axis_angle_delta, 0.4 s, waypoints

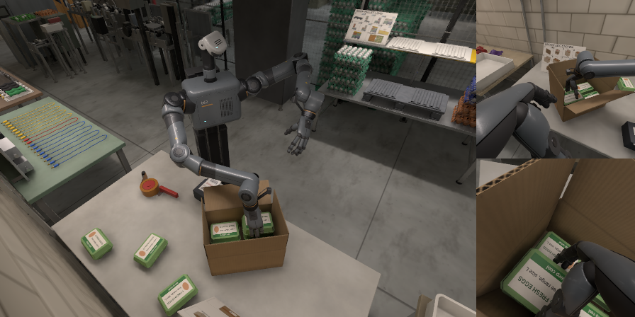R 659 -23 154, -41 20 -89, 87 -20 -44, 86, tips 17 -4 123, 28 98 126, 6 100 124, -17 100 121. L 478 227 410, -28 -47 -84, -94 32 14, 96, tips 17 13 122, 29 -105 124, 6 -107 125, -18 -107 121. Base. Camera 1227 -320 1154, -68 26 -68, 39 92 -4

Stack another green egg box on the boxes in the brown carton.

right position: -1.0 0.3 0.0; rotation: 0.04 0.87 0.49 0.2; gripper: 7.5; thumb: -0.1 0.8 0.1; index: 0.0 -0.3 0.0; middle: 0.0 -0.4 0.1; ring: 0.0 -0.5 0.0
left position: 0.0 0.0 0.0; thumb: 0.0 0.0 0.1; index: 0.1 -0.2 0.0; middle: 0.0 0.0 0.0; ring: 0.0 0.0 0.0
